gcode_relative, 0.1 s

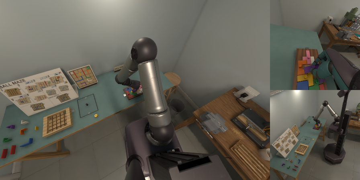R 499 24 88, 29 -8 -95, -24 -97 1, 3, tips 15 33 124, 16 56 126, 6 45 64, -10 42 57, -22 41 52. Base. Camera 11 140 789, 53 -12 -84, -21 -98 0

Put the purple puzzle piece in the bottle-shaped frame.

G91 G1 X0.9 Y-2.2 Z-10.5 A0.0 B-0.1 C-0.7 S0.3
